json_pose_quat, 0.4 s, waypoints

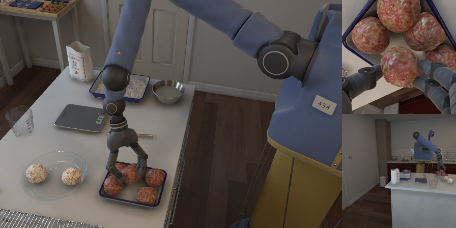R 506 -555 997, 16 37 -91, -92 38 -1, 50, tips 0 -36 177, 15 39 178, -15 34 178. Base. Camera 1088 -60 1890, -67 -40 -62, -55 83 6
{"arm": {"position": [0.506, -0.555, 0.997], "rotation": [0.175, -0.544, 0.813, 0.110], "gripper": 0.050, "thumb": [0.000, -0.036, 0.177], "index": [0.015, 0.039, 0.178], "middle": [-0.015, 0.034, 0.178]}, "base": [0.000, 0.000, 0.000]}

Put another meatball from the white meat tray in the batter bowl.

{"arm": {"position": [0.371, -0.642, 1.018], "rotation": [0.070, -0.532, 0.843, 0.042], "gripper": 0.035, "thumb": [0.000, -0.032, 0.176], "index": [0.015, 0.034, 0.177], "middle": [-0.015, 0.031, 0.177]}}
